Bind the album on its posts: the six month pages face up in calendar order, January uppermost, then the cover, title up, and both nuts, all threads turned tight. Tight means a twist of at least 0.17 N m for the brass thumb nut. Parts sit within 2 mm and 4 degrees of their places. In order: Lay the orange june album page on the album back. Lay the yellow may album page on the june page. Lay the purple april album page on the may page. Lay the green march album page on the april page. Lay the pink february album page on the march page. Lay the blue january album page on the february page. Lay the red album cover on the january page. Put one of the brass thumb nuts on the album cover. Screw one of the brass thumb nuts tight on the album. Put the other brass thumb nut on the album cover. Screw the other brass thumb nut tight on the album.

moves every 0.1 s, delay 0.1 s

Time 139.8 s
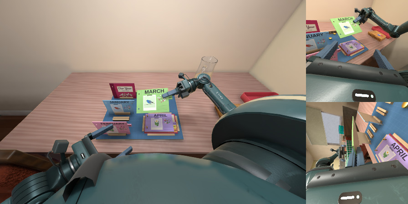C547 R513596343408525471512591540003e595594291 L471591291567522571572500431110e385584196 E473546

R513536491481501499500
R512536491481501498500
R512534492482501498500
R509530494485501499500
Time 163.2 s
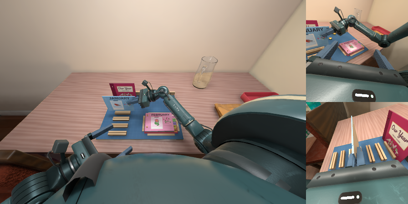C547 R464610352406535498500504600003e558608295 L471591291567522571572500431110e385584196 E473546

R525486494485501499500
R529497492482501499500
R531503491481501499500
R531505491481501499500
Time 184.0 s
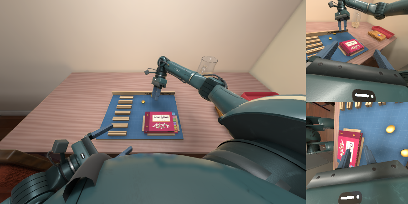C547 R500615362479583448458541581040e557567333 L471590291567522571572500431110e385584196 E473546

R487510511514486499500
R487509511514487499500
R486509511513487500500
R486509511513486499500
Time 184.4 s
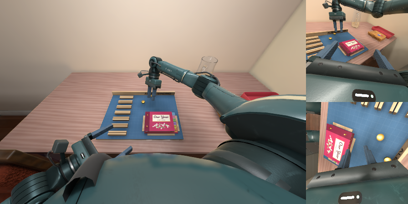C547 R495619367489592462442526578040e551566333 L471590291567522571572500431110e385584196 E473546

R486509512513486499500
R486508512513486499500
R486509512513486499500
R485508512513486500500
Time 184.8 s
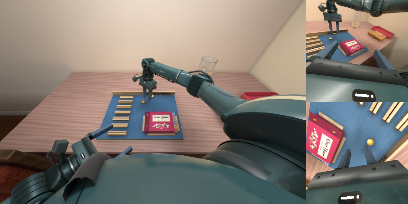C547 R489623371496597476429514569040e546565334 L471590291567522571572500431110e385584196 E473546

R485508512513487500500
R487508511512488499500
R489510509510490499500
R493510507507493500500
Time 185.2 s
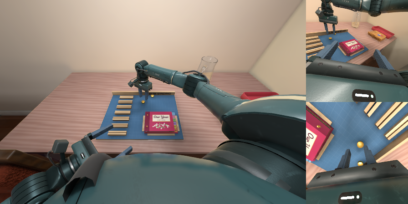C547 R483627377500600495416503554040e541565333 L471590291567522571572500431110e385584196 E473546

R496511503504496500500
R498508501
R500505500
R500502501
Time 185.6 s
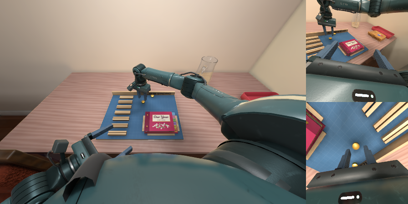C547 R481630378500600500413500549040e540566333 L471590291567522571572500431110e385584196 E473546

hold
R500501500
hold
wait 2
R501502499
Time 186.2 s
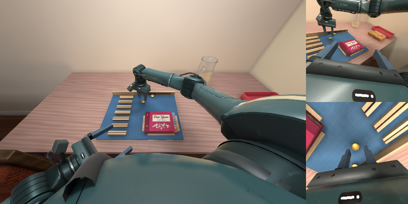C547 R481631378500600500413500549040e540566333 L471590291567522571572500431110e385584196 E473546

R501505499
R502509498
R502511497
R502512498
